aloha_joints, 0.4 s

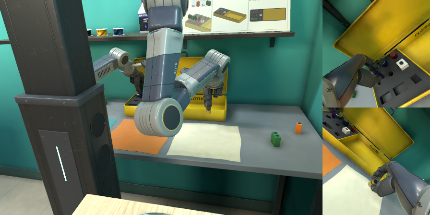R joints -7 -26 37 122 38 -66 -35, 325 -301 110, 6 1 -100, 99 13 6, 13, tips 15 31 124, 24 59 126, 6 59 125, -10 43 56, -22 42 51. L joints -30 7 4 98 -17 -65 24, 485 47 106, 11 -1 -99, -99 7 -11, 7, tips 15 -35 124, 25 -59 126, 7 -57 125, -10 -42 56, -22 -41 51. Torso joints 600. Base. Camera -551 -370 480, 88 27 -39, 26 -96 -6
[-0.529, 0.131, 0.067, 1.710, -0.297, -1.138, 0.419, 0.08, 0.015, -0.035, 0.124, 0.025, -0.059, 0.126, 0.007, -0.057, 0.125, -0.010, -0.042, 0.056, -0.022, -0.041, 0.051, -0.114, -0.454, 0.646, 2.128, 0.661, -1.150, -0.612, 0.13, 0.015, 0.031, 0.124, 0.024, 0.059, 0.126, 0.006, 0.059, 0.125, -0.010, 0.043, 0.056, -0.022, 0.042, 0.051, 0.600, 0.000, 0.000, 0.000]

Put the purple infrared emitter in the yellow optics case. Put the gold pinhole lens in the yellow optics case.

[-0.574, 0.157, 0.032, 1.642, -0.353, -1.124, 0.516, 0.00, 0.017, -0.047, 0.121, 0.023, -0.051, 0.123, 0.006, -0.053, 0.123, -0.010, -0.043, 0.056, -0.021, -0.041, 0.051, -0.221, -0.319, 0.605, 2.087, 0.599, -1.233, -0.648, 0.00, 0.017, 0.047, 0.119, 0.022, 0.050, 0.123, 0.006, 0.054, 0.122, -0.010, 0.043, 0.056, -0.021, 0.042, 0.051, 0.600, 0.000, 0.000, 0.000]
